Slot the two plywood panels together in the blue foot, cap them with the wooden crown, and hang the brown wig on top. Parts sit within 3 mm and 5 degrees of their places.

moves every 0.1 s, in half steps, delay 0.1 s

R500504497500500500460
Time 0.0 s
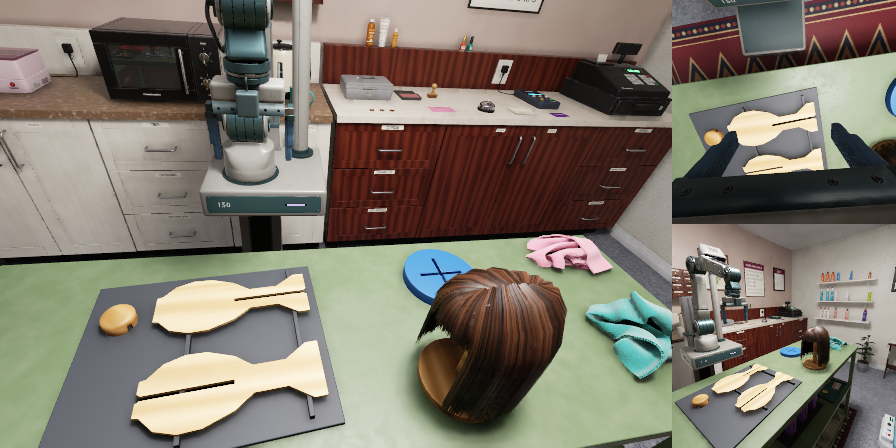C537 R467569389501600500599499514110e443491468

R500510490503506500460
R502518477508514501471
R504530463513522500500
R506538454516528500500
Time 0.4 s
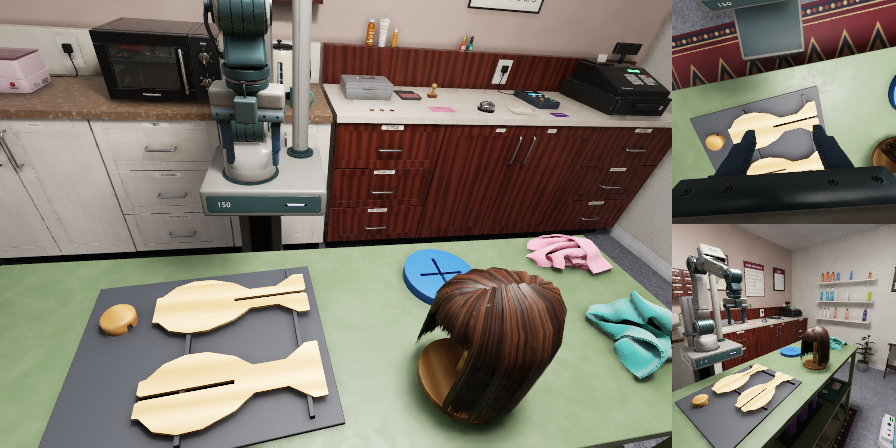C537 R467571386500600504600499508066e443491465

R506542451516532500500
R506544448517532499500
R506544448519534498500
R508544447517534496500
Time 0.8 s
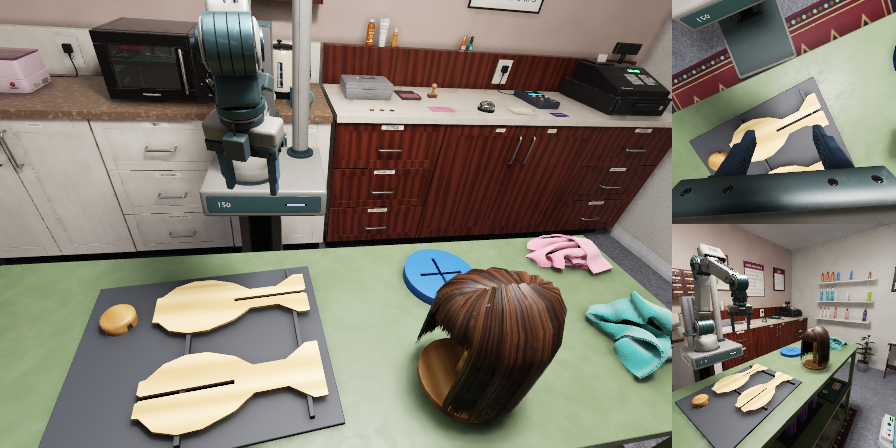C537 R468580376503599516599499485066e445495447

R509544448517534496500
R509542448518534493500
R510542446516534492500
R510542446516532492500
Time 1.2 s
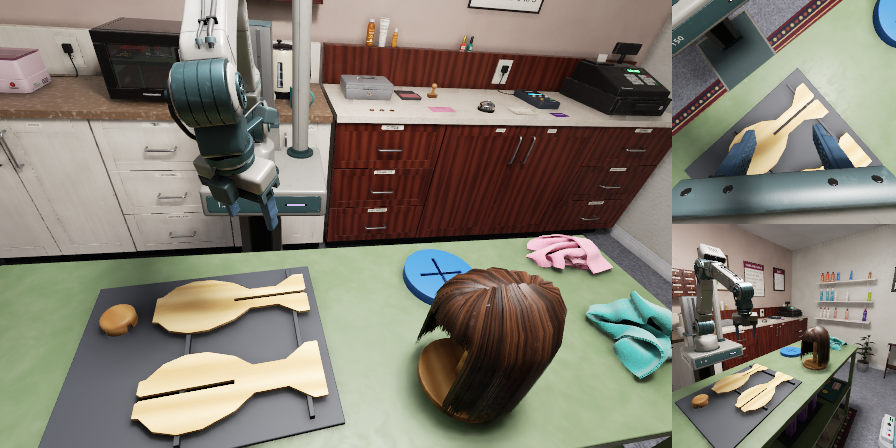C537 R470588366512595527592500460066e447502430

R511544447515532490500
R512544446515534490500
R511542444512534490500
R511542444513534487500
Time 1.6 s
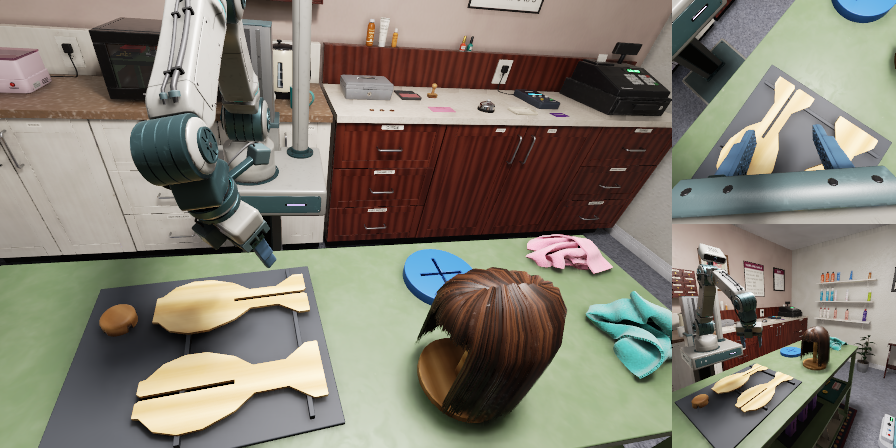C537 R473597355526591534579500439066e446511415

R511542444513534487500
R511542444513534487500
R513542443511534485500
R511542441509534485500
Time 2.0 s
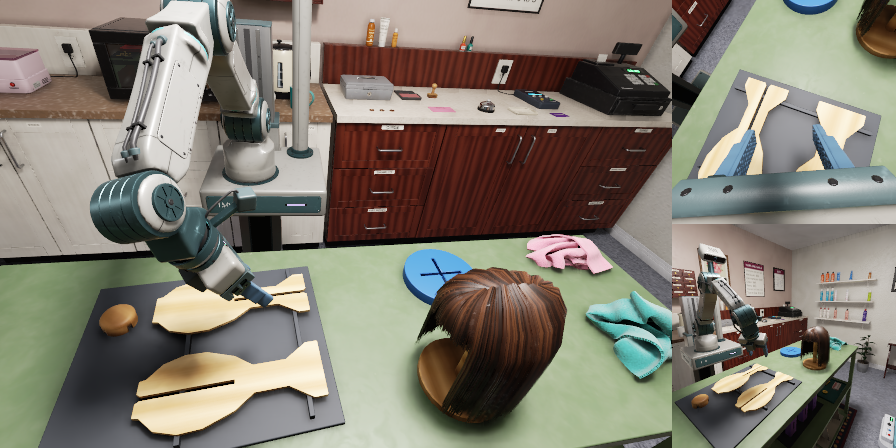C537 R475605343542584534562500422066e444522403

R513542440507534484500
R513542440507534484500
R511538444507532484500
R509536448506528485500
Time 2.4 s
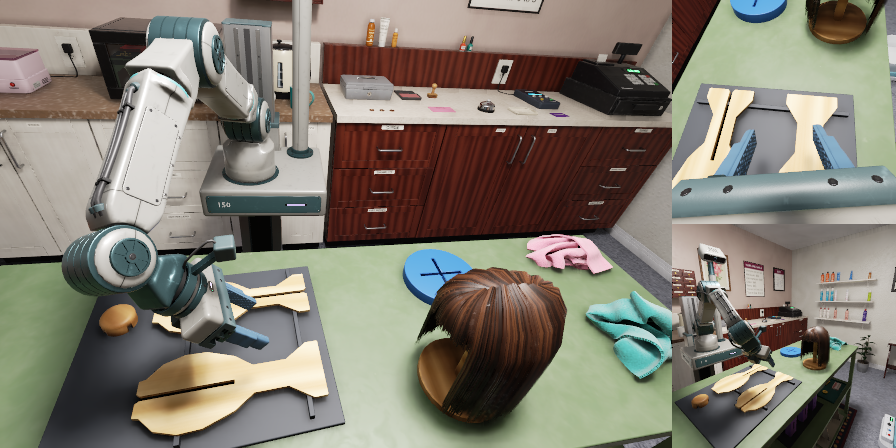C537 R478613331559576527541500409066e440532394

R507528458504522489500
R506522469501516492500
R502512480501510494500
hold
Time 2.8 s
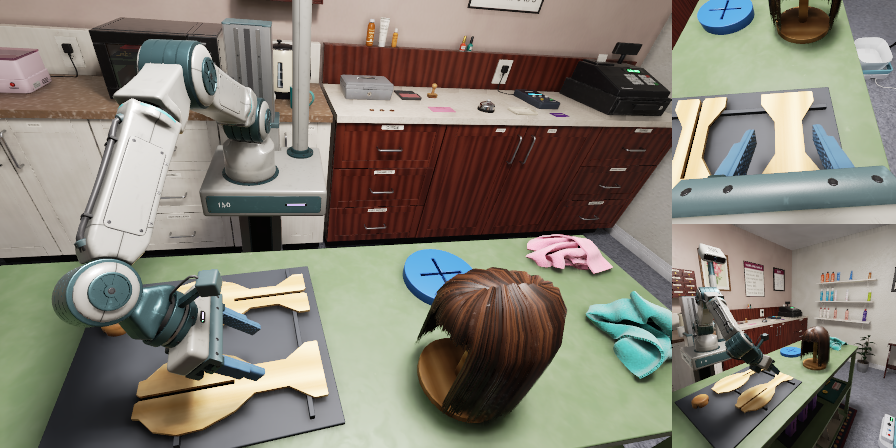C537 R479618324568571519527500404066e438540390

hold
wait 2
R500504497
R502506496
R501506494
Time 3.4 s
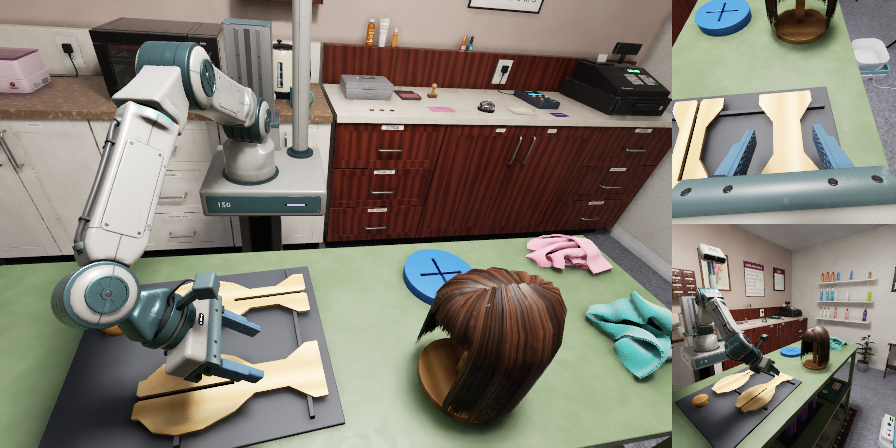C537 R479618324568570519527500404066e437540389

R501506494
hold
hold
R509528498
R517552499498502501500
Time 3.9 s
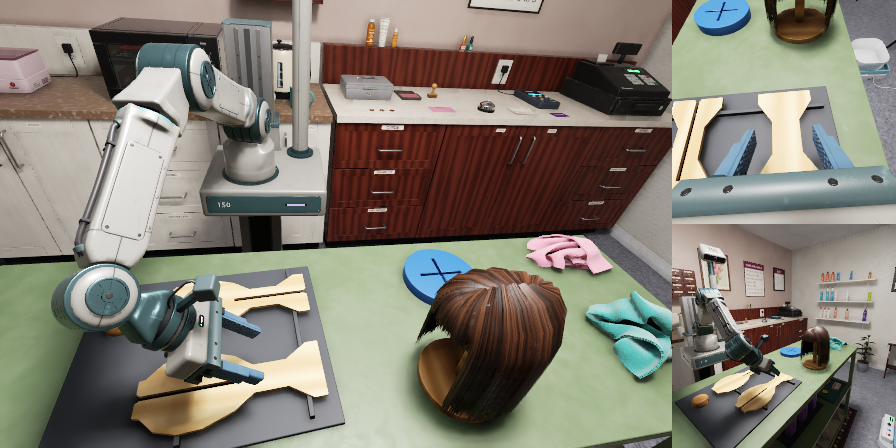C537 R479618323568570519527500404066e437541389

R520566499
R516564500
R507554499
R503542497
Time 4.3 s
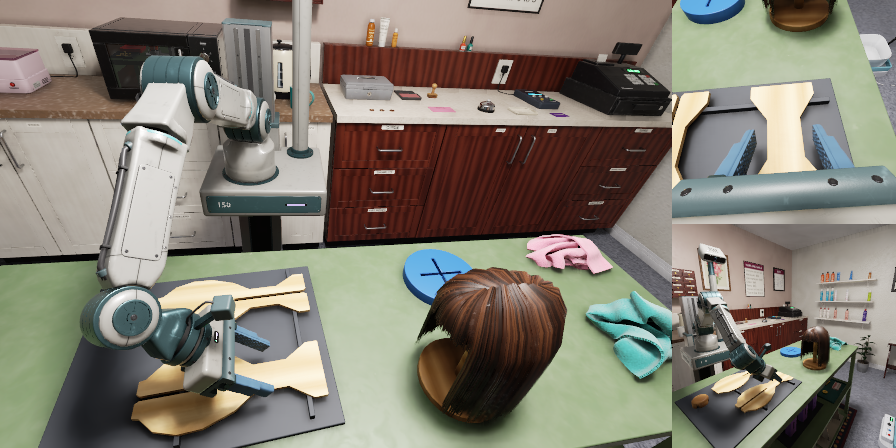C537 R483630324568571518526500403066e438546387

R500524497
R500514497
hold
hold
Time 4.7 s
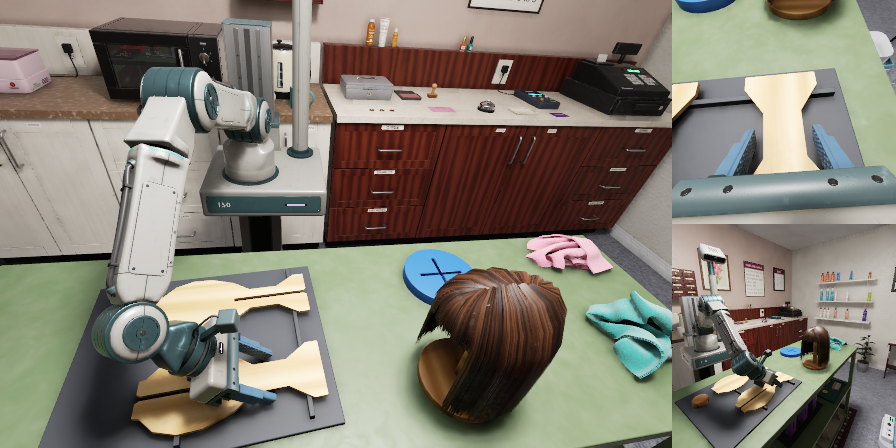C537 R483635324568571518526500403066e438549385

R500502497500500500460
R500504497500500500460
R499504496500500500460
R499504496500500500490
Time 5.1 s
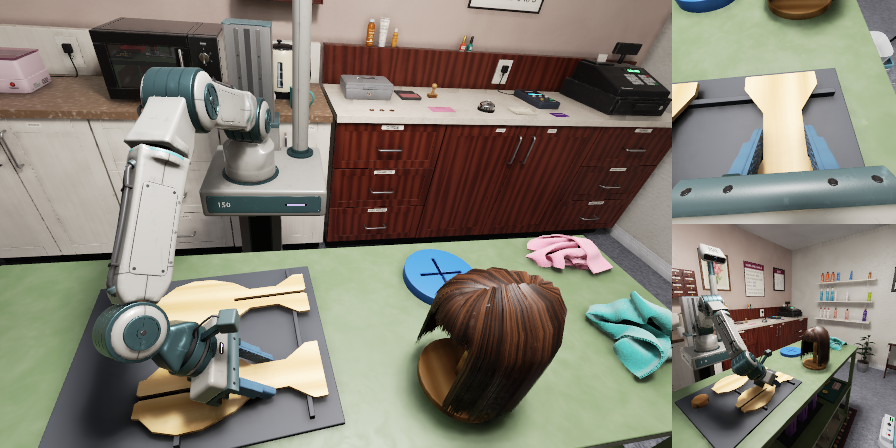C537 R483635324568571518526499403047e439549385

R500504497500500500490
R500504497500500500490
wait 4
R507478505
R515452519
R529434538500498500500
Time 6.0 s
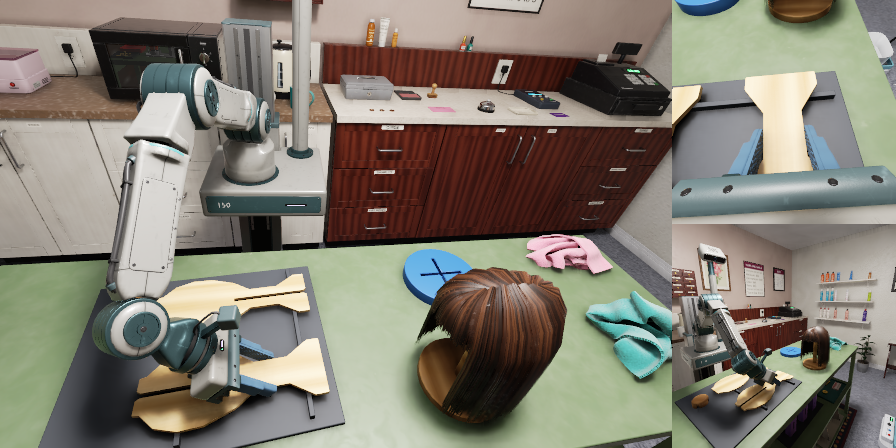C537 R484632325568571518526499403047e439547386

R541434557500496503500
R546440566497488513500
R547448570495480519500
R542460561492476525500
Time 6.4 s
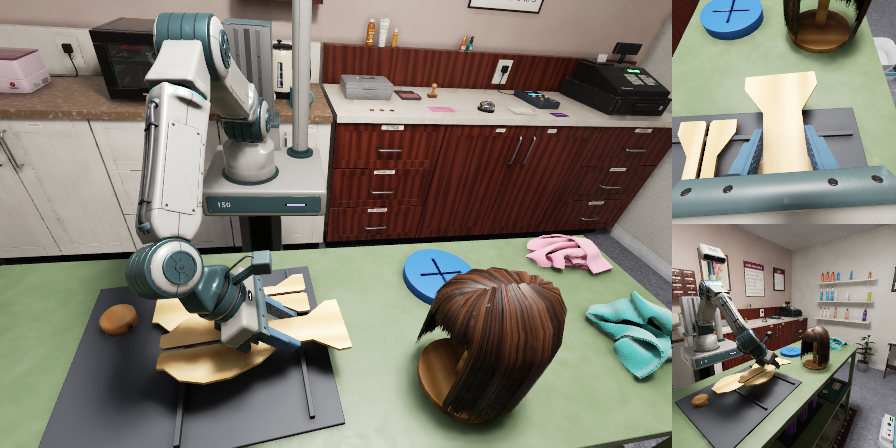C537 R492618338563575520531499405047e443531395

R538470552490474526500
R534474547489474527500
R534478545488474526500
R536478543486472524500
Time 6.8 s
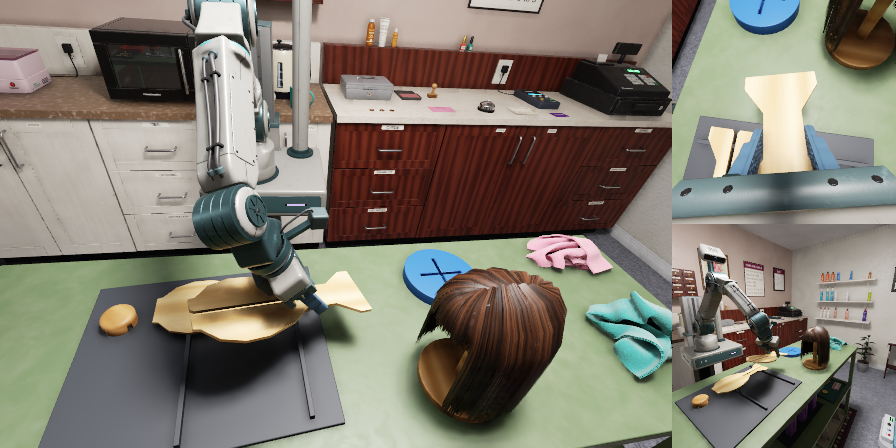C537 R500612350544587523548499412047e453520406

R536480543485472523500
R537482542483474524500
R539482541482474522500
R539482541482474522500
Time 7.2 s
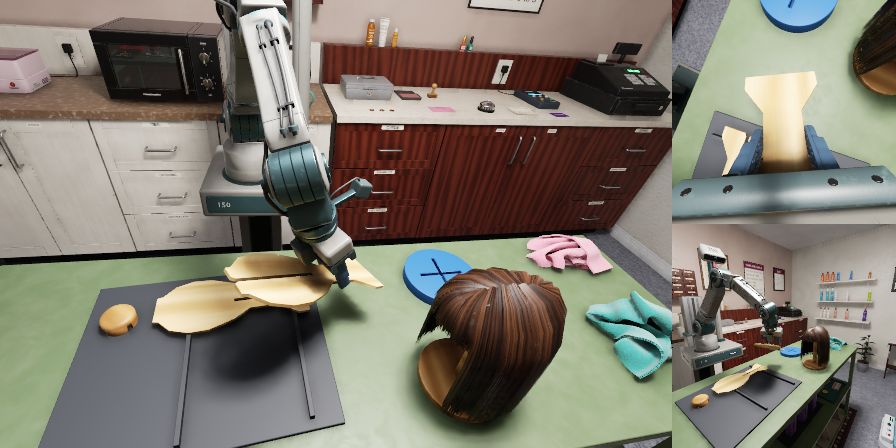C537 R508607360525595519565499424047e462513416

R540484539481474521500
R543486540480474519500
R546486537477472519500
R546488537476474518500
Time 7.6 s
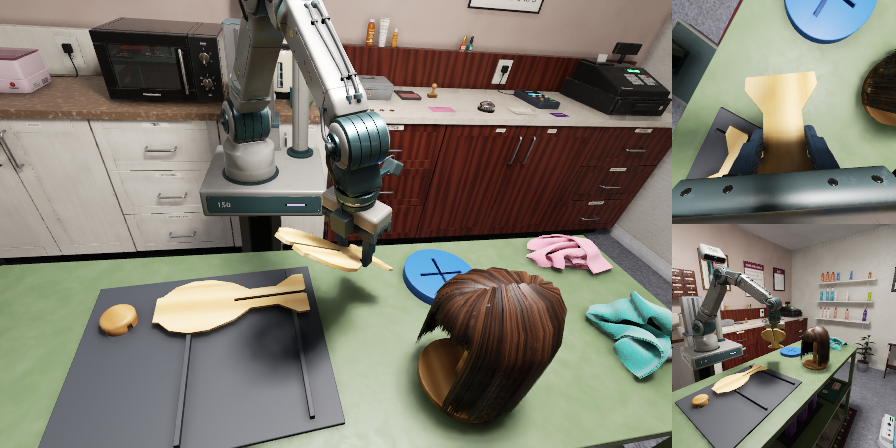C537 R516603369507599508578499438047e469508426

R548488536477474516500
R549490535477474516500
R552492532476474515500
R554494531473474512500
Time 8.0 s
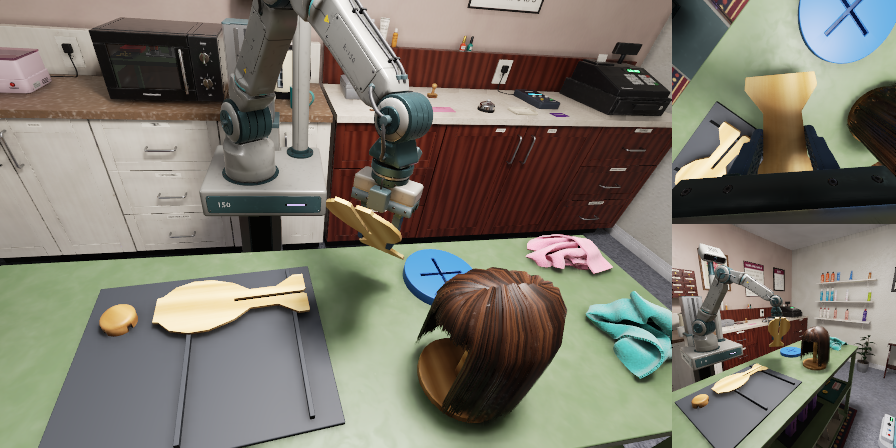C537 R526601377496599490589499454047e474505436

R555496530475474510500
R558498527474474509500
R560500526474474509500
R562502524472474507500
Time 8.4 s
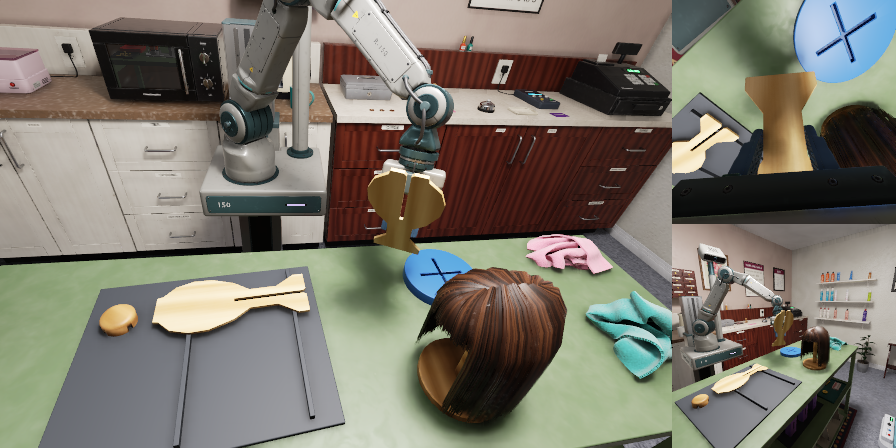C537 R538600384492595470596499472047e480504444

R562504522471472506500
R565508519473472504500
R566510518471474503500
R568514514472474500500
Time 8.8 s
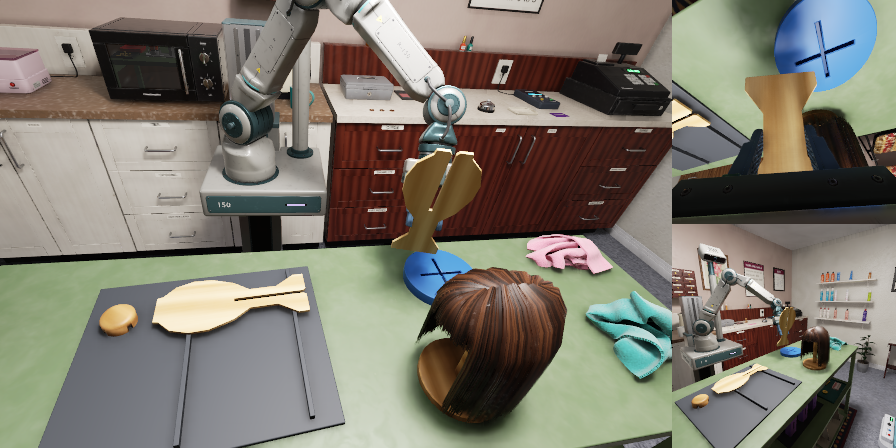C537 R551600389497587450600499492047e486506451

R567516512472474500500
R560516507474476500500
R553516505477478498500
R540514501483484498500
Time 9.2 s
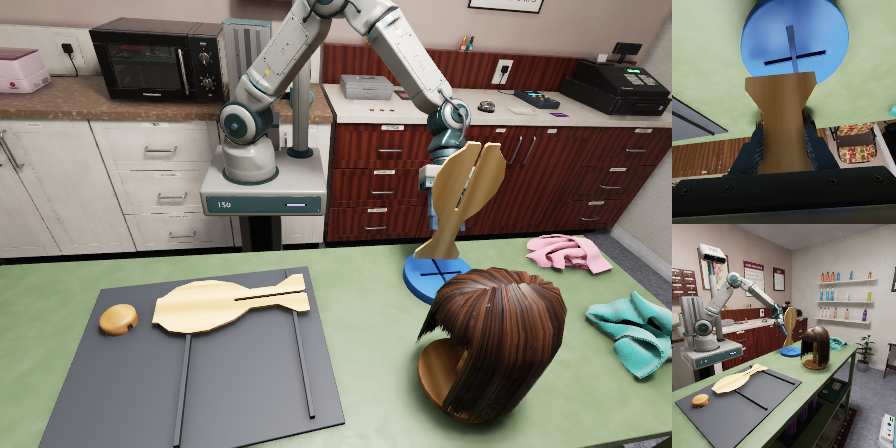C537 R565603392507575435599500510047e495510457

R526512500489490499500
R514506499
R504504499499498498500
hold
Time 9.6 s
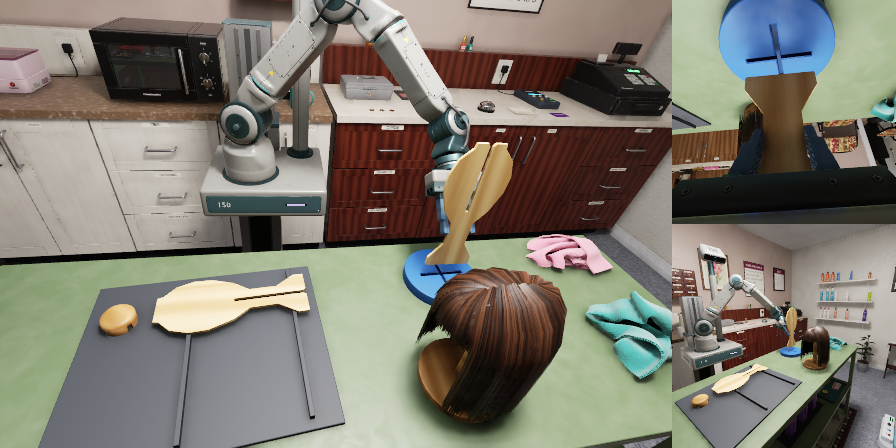C537 R570605392512570430599500516047e499512460

hold
R499518498500498500500
R499534498500496500500
R500540500501496502500
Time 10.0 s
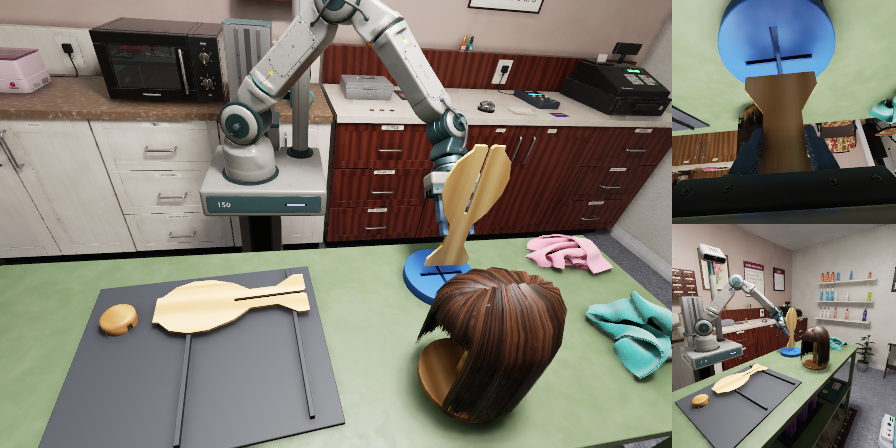C537 R569607392513570430598499518047e499512460

R501536502
R500530500500498500500
R499528498
R499526498
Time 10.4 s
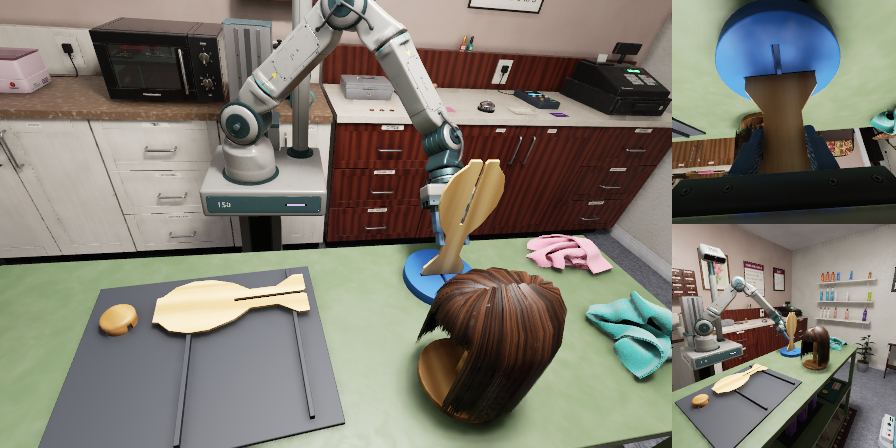C537 R570613392514570430598500519047e503515460

R500530497
R503524497
hold
hold
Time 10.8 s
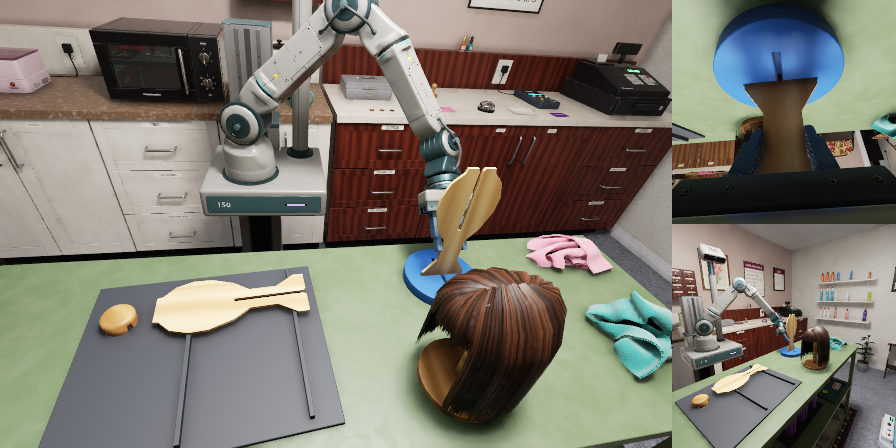C537 R569617392514570430598499519047e505517461

hold
R502508499501500502527
hold
R500504497
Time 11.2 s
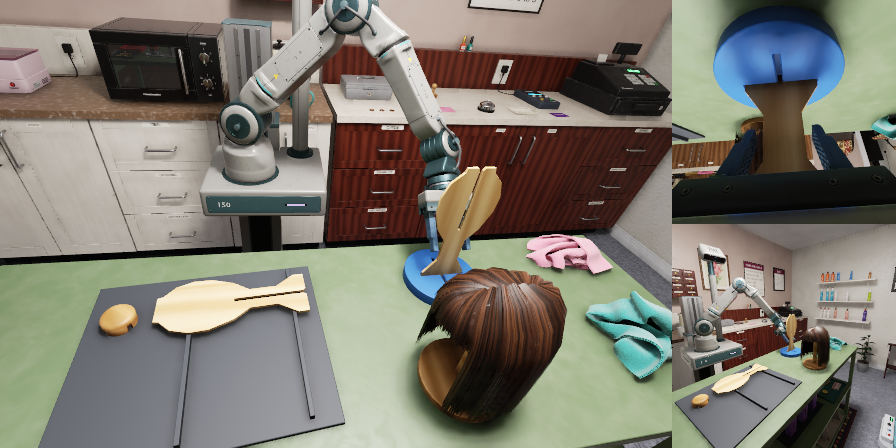C537 R570617393514570430598500520074e505517461

hold
R498492507
R496476527
R493458542
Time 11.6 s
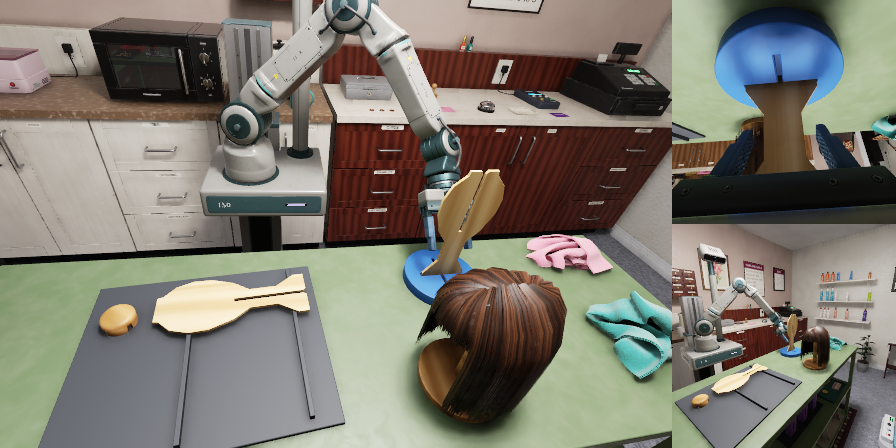C537 R569616394514570430598500519074e505517461

R489450550
R490456544
R494468534
R497482518
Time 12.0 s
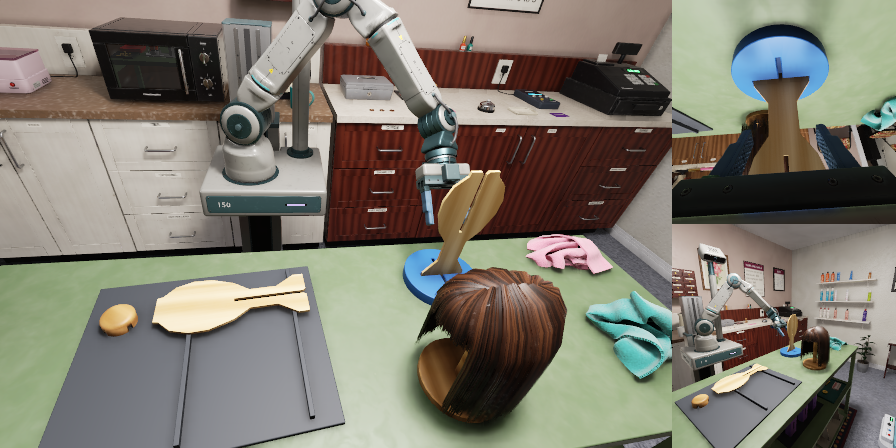C537 R567606404514570430598500520074e497510465

R499494506
hold
hold
R475500508506508501492
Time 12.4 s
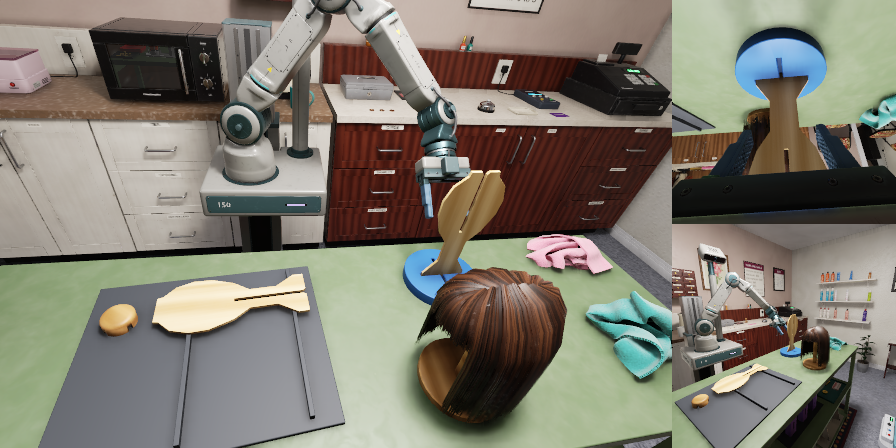C537 R567604406514570430598500520074e495508466

R446496519511516501500
R419488528516524500500
R405484529518530500500
R398478527520532502500
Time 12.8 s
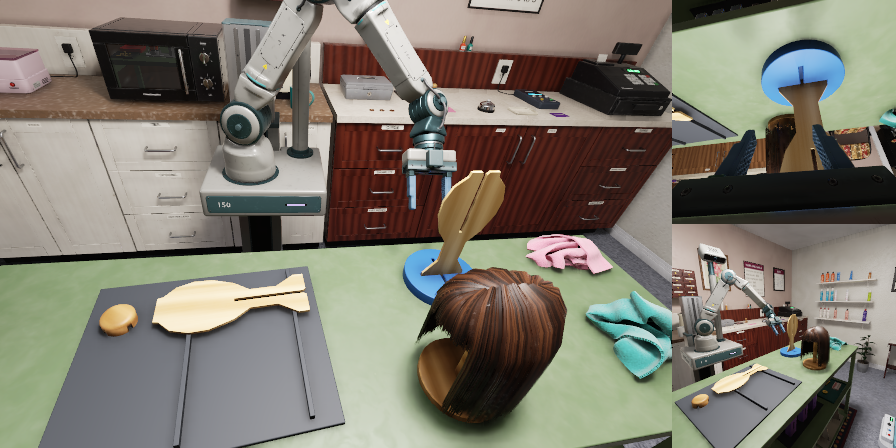C537 R555602410505576435600499507066e489504467

R395474524521534501500
R396470521522534498500
R395468514522534498500
R396466506520534496500
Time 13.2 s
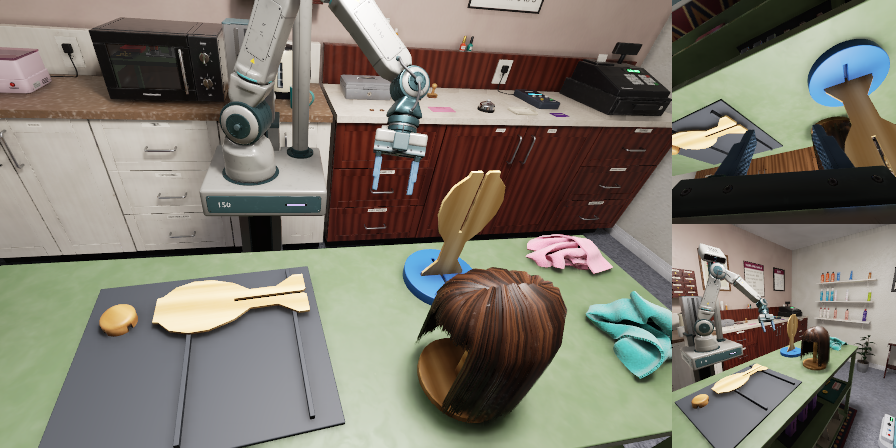C537 R533596415492585448599499483066e473497467

R398464499520534496500
R399466490519534495500
R399468482521532493500
R402474469519532492500
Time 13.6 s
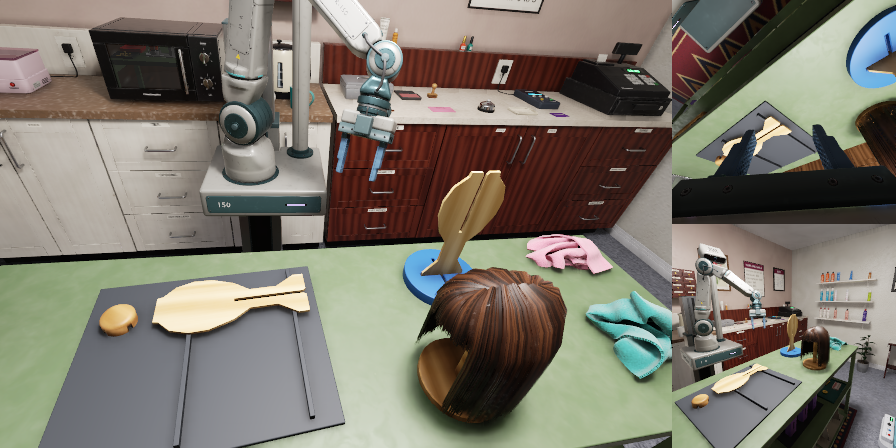C537 R511588415485592463592499460066e455492468

R404482459518532490500
R410494450518534490500
R418504441517534489500
R427518433515532487500
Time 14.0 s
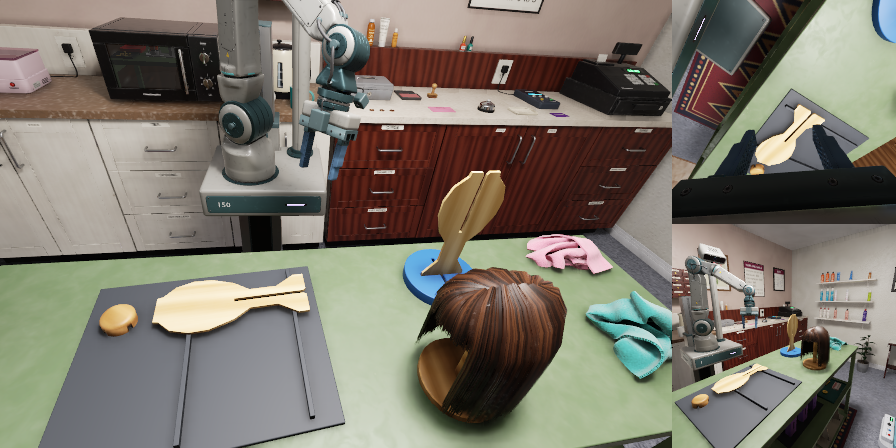C537 R492584406485597479580500439066e443491469

R435532427515532487500
R443544425514532489500
R452552423513532487500
R457560426510532484500
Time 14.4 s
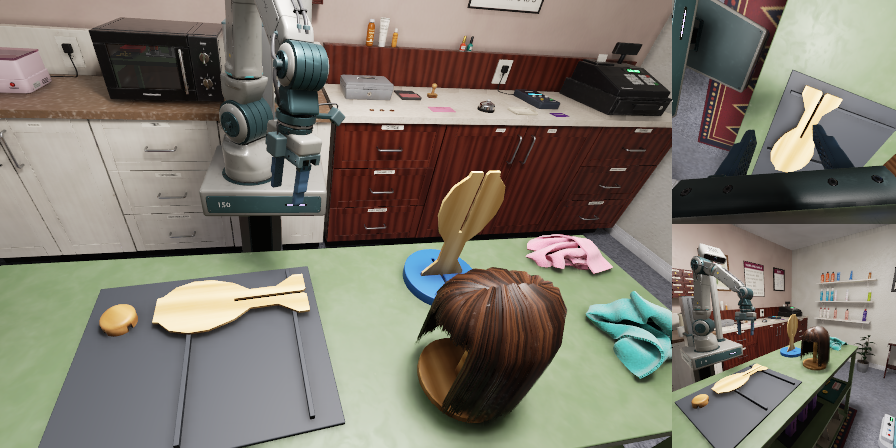C537 R479591391491599493563501423066e449492463

R463566427510532484500
R469572427509532482500
R476574429509532482500e538530427
R479570437507528484500
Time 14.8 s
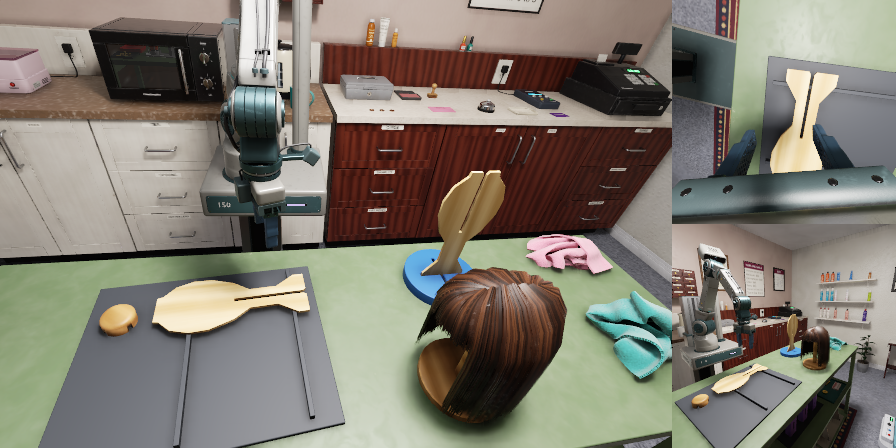C537 R472605375503600502543500410066e461497446

R487562446504524486500
R490548459501518489500
R493532472501512492500
R499518486
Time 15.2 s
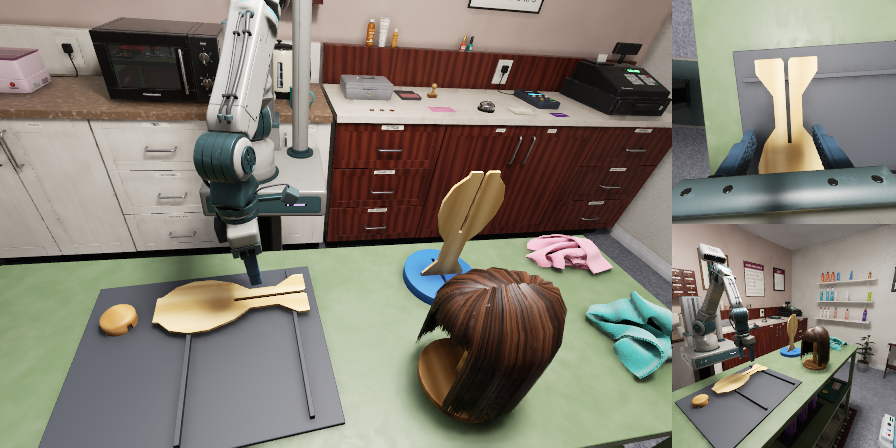C537 R469616365513599504528501404066e466505430

R501508494
R502504499500502500500
R499502498
hold
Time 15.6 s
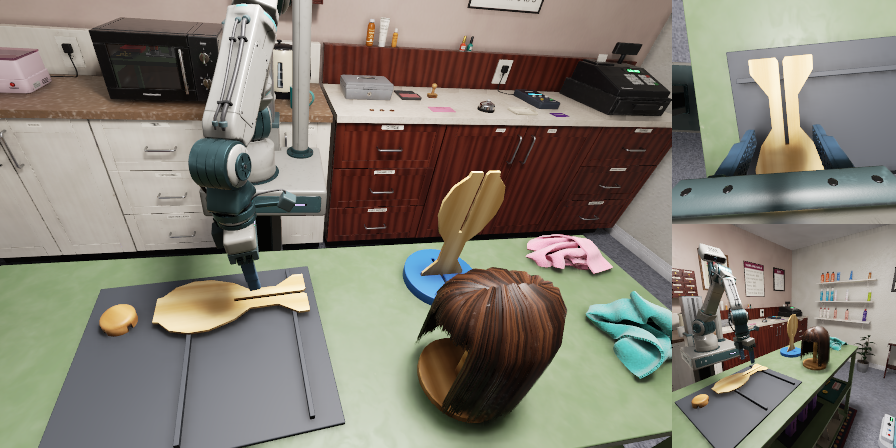C537 R469617365514599504526500403066e466506428

hold
hold
R503522497
R503544497
R505558496500498500500
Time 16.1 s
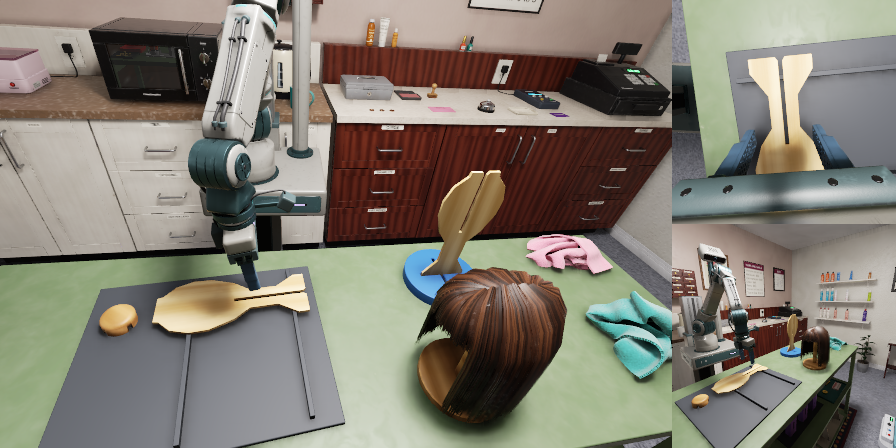C537 R469619365514599504526500403066e466507427

R505558496
R502556499
R502550499
R500540497
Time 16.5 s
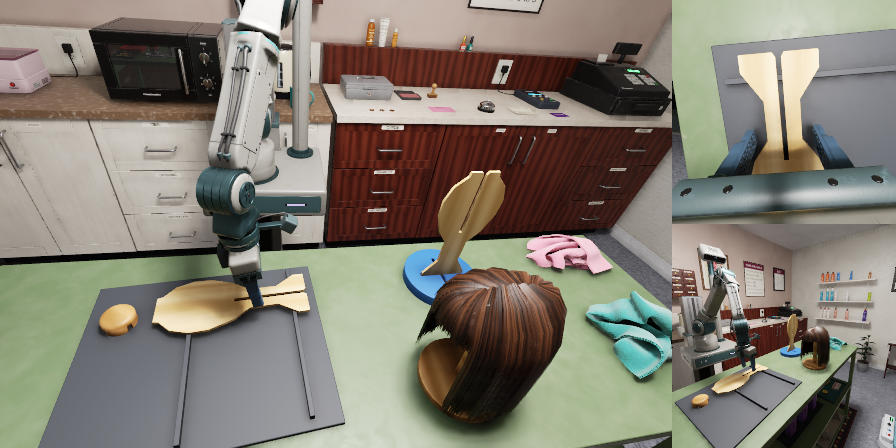C537 R470630364514599504527500404066e468512421

R500530497
R502518499
R502510499
hold
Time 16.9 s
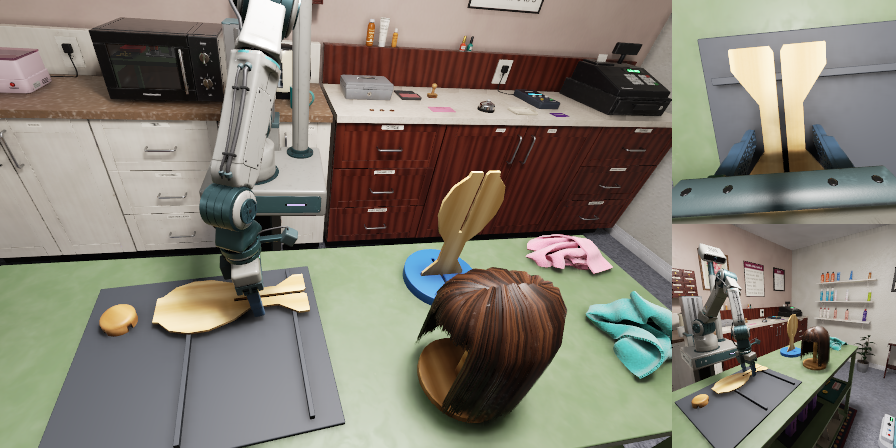C537 R470636365514599504527500404066e469514417

hold
R499502496498500501460
R499502496498500501460
R500504497500500500460
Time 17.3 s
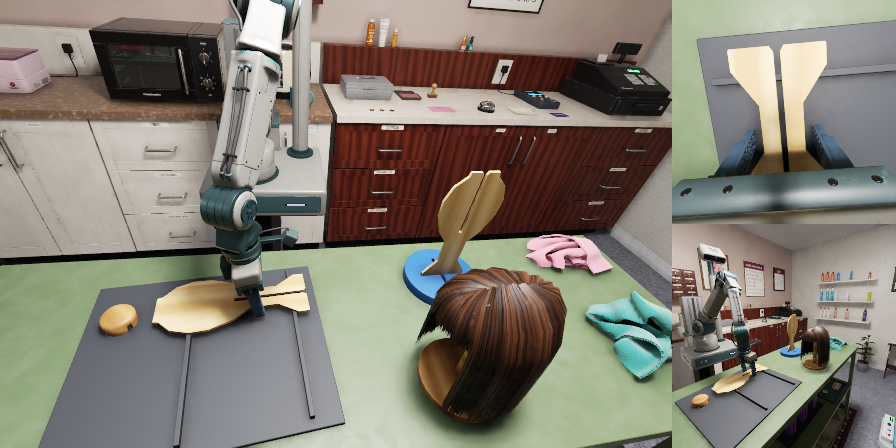C537 R470636364514599504527500404064e469514417

R500504497500500500490
R499504498500500500490
R499504498500500500490
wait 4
R508476504
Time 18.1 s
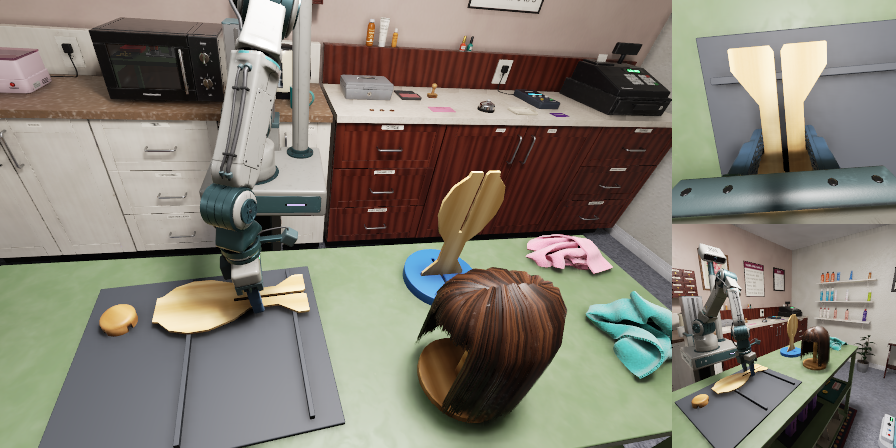C537 R470636364514599503527500404047e469514417

R516446510
R532424523500496500500
R542418533500490503500
R545424536499478506500
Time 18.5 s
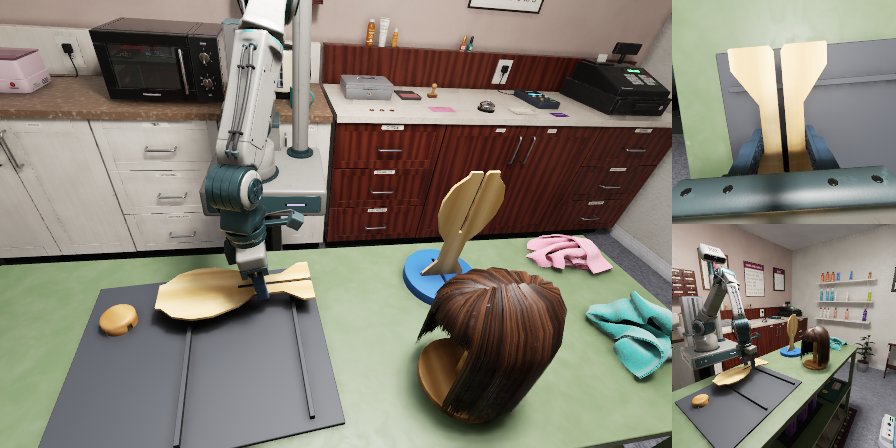C537 R473626367514599503528499404047e469509425

R539438532499468508500
R533454525499462508500
R528464521496460508500
R525468518495460507500
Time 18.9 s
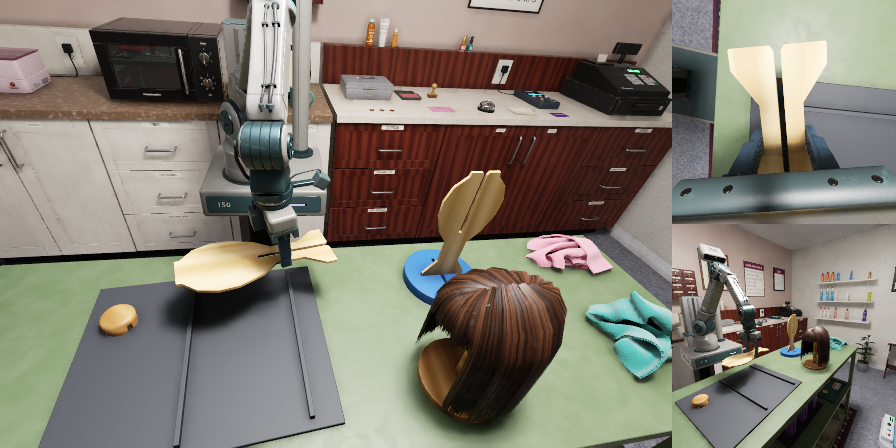C537 R481612375508600504547500412047e468502438

R524470517495462507500
R524472517495462507500
R524472517495462507500
R524470517494462508500
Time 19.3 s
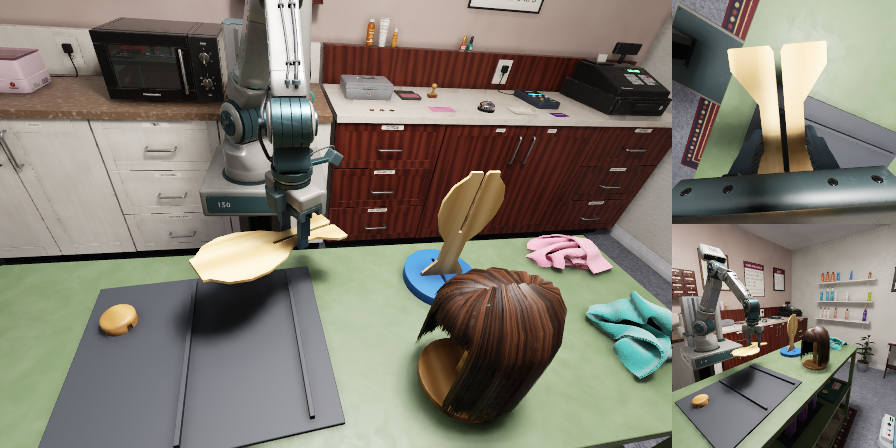C537 R487605379502600502570499429047e465499445

R527472517492462506500
R527472517494462505500
R527472517494462505500
R528472516493460504500
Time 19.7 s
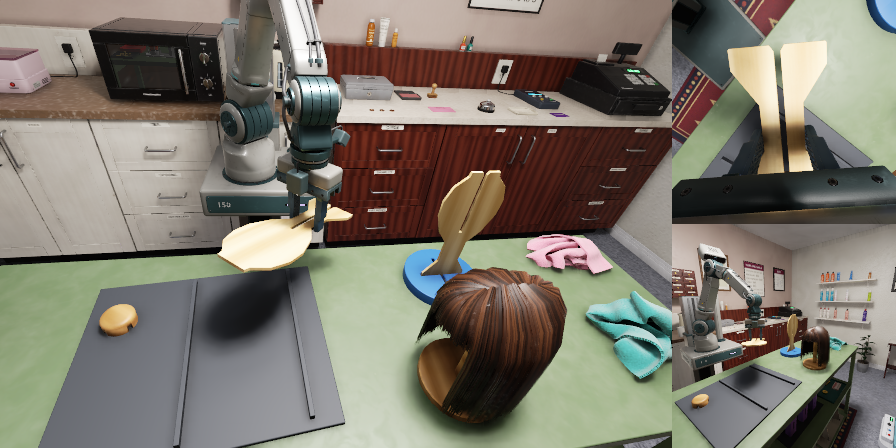C537 R492599383498600496587500451047e462496451

R527472517493462504500
R528472518491462502500
R530472517491462502500
R530474517491462502500
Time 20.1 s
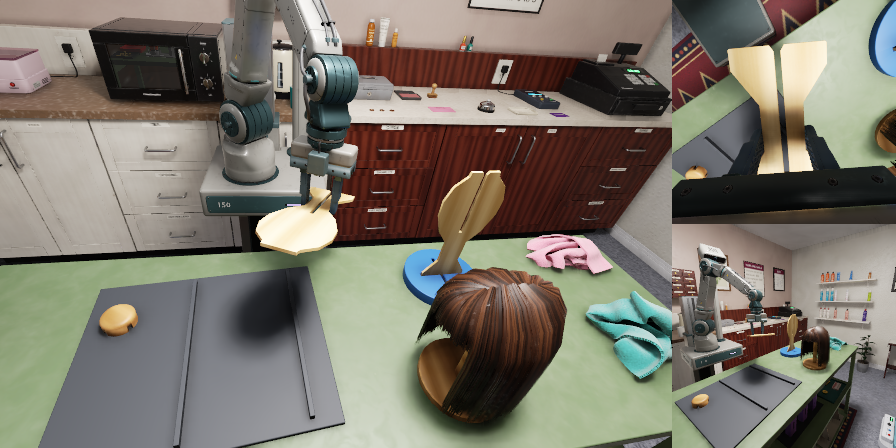C537 R498592388498599490598500478047e458494457

R530474517491462502500
R530474517492460499500
R530474517492460499500
R530474517492462499500
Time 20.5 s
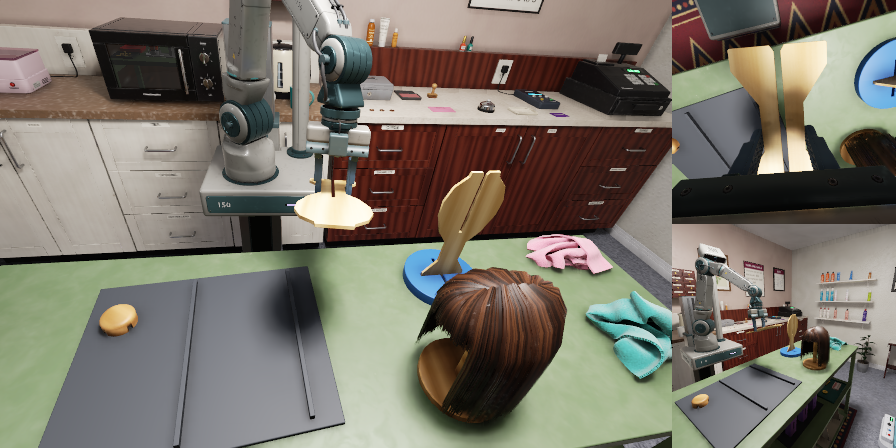C537 R504586392501599483600500507047e453493461

R531474519493462498500
R532474520492462496500
R532474520492462496500
R532474520492462496500
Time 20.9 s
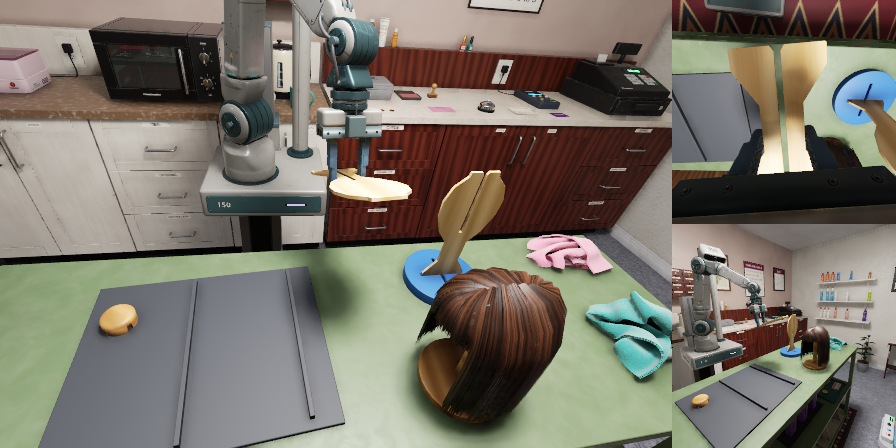C537 R510580397508597478594500535047e449492465

R534474519493462495500
R535474520493460495500
R533476522493460495500
R533476522492462494500
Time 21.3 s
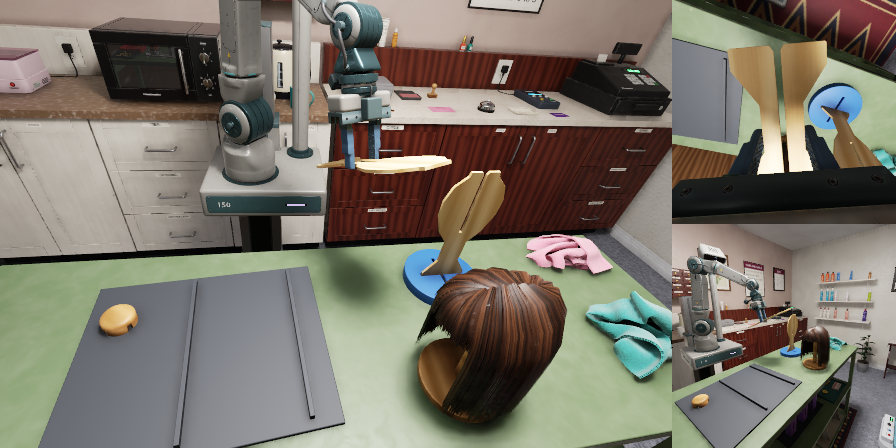C537 R517574402517596476580500560047e445491468

R532476520494462492500
R533476522495462494500
R533476522496462493500
R535476523495462491500
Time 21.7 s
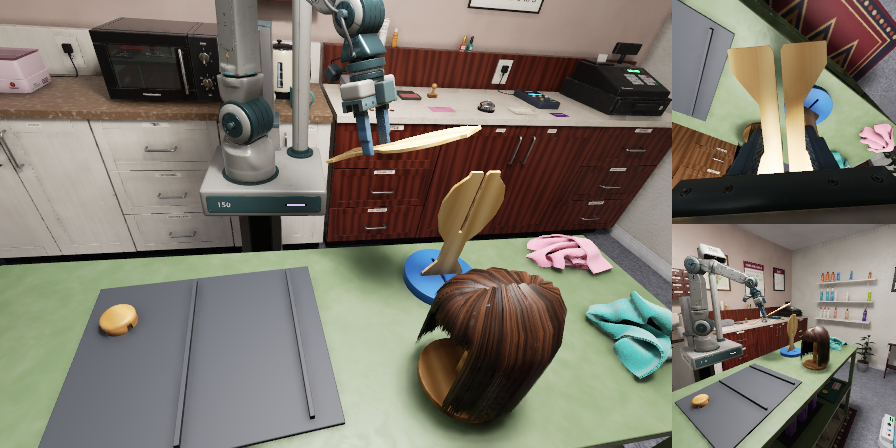C537 R524568407528593478560501580047e441491470

R535476523495462491500
R533476525496462493500
R533478525498460491500
R534478526498460491500
